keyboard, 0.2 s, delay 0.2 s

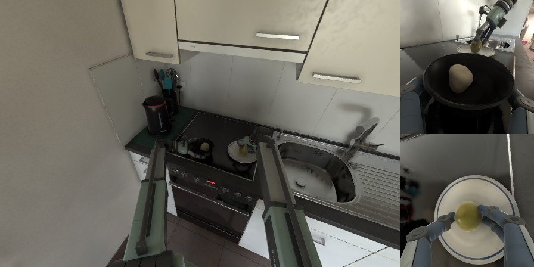R 266 698 705, -7 86 50, 91 26 -32, 40, tips 0 -28 145, 12 26 146, -12 33 147. L 7 716 713, 96 25 13, 14 0 -99, 110, tips 0 66 146, 12 -64 146, -12 -58 148. Camera 748, 0 64 77, 100 0 0

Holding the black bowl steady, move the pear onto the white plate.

R> r1 w1 z8 thumb 0 -6 0 index 0 4 -1 middle 0 5 -1 L> x15
